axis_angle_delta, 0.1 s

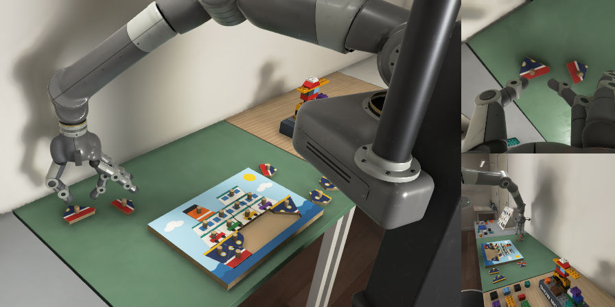R 529 485 72, -1 -1 -100, -12 -99 1, 38, tips 0 -32 176, 30 121 160, 0 29 178, -30 124 157. Base. Camera -436 630 782, 74 -43 -52, -45 -89 9

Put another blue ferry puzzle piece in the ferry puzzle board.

position: 0.7 1.2 -0.9; rotation: 0.27 -0.38 -0.89 1.7; gripper: 3.8; thumb: 0.0 0.0 0.0; index: 0.0 0.4 -0.4; middle: 0.0 0.0 0.0; ring: 0.0 -0.1 0.0
base: 0.0 0.0 0.0
